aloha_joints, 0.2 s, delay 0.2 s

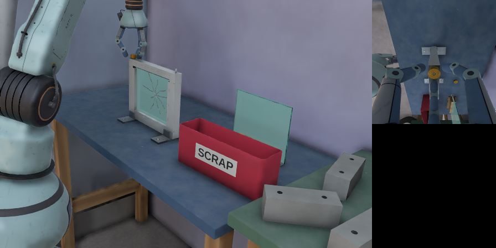R joints -50 18 80 -9 74 68, 346 382 241, 0 0 -100, 96 -27 0, 41, tips 0 -28 147, 25 14 147, -25 14 146. Torso joints 146. Base. Camera -85 -907 512, 42 83 -36, 90 -43 5
[-0.870, 0.314, 1.404, -0.162, 1.292, 1.181, 0.29, 0.000, -0.028, 0.147, 0.025, 0.014, 0.147, -0.025, 0.014, 0.146, 0.146, 0.000, 0.000, 0.000]

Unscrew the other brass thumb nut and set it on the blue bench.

[-0.868, 0.320, 1.418, -0.163, 1.273, 1.182, 0.25, 0.000, -0.023, 0.147, 0.021, 0.012, 0.147, -0.022, 0.012, 0.146, 0.146, 0.000, 0.000, 0.000]
